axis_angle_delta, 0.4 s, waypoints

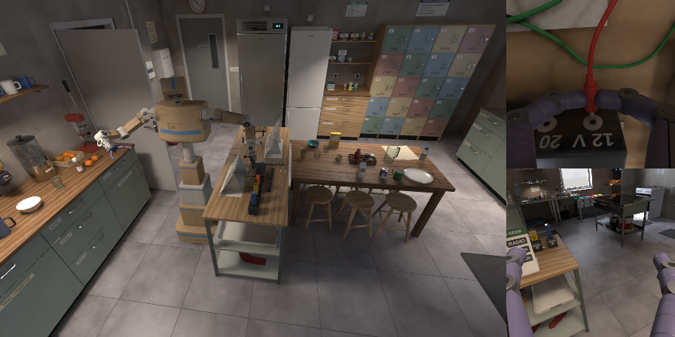R 441 -313 439, 44 89 -7, 89 -45 -13, 126, tips 0 -74 146, 0 74 147. L -38 610 32, 1 10 -100, -100 4 0, 5, tips 0 11 128, 0 -10 129. Base. Camera 1794 831 1324, -81 -10 -58, -11 99 -2

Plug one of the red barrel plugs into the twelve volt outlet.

right position: 0.0 0.0 0.0
left position: 0.0 0.2 -0.1; rotation: 0.02 0.16 0.99 0.2; gripper: 0.0; thumb: 0.0 -1.4 -0.9; index: 0.0 2.2 -1.6
base: 0.0 0.0 0.0
